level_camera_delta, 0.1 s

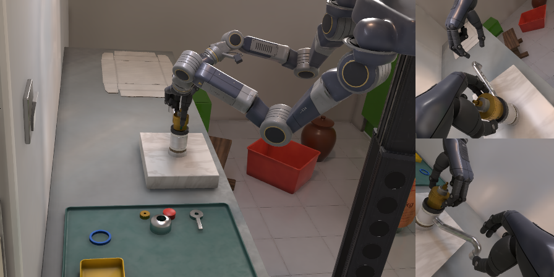R 1 683 1652, -29 94 -18, -80 -34 -49, 46, tips 15 17 124, 24 77 125, 7 77 125, -10 40 66, -21 39 60. L -3 705 1480, 0 100 -1, 17 -1 -99, 52, tips 15 -13 124, 24 -80 125, 6 -80 126, -10 -40 66, -22 -40 59. Base. Camera 884, 5 46 89, 99 -11 0

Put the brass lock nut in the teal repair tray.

R500500500500500500501t500499500i500500500m500500500r500500501l500500501 L499499499501546499487t500490500i500505500m500505500r500500499l501501502 B500500500
